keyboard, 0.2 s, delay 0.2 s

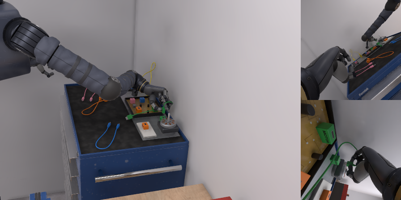R 107 765 1424, 31 51 -80, 95 -10 30, 1, tips 17 35 107, 19 57 109, 6 45 63, -10 43 56, -22 42 51. L -432 719 1680, 74 67 -3, -67 74 3, 8, tips 17 -30 106, 18 -64 108, 6 -43 74, -10 -40 66, -21 -39 60. Base. Camera 841, 3 45 89, 100 -6 0

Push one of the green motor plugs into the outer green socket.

R> f1 s1 x1
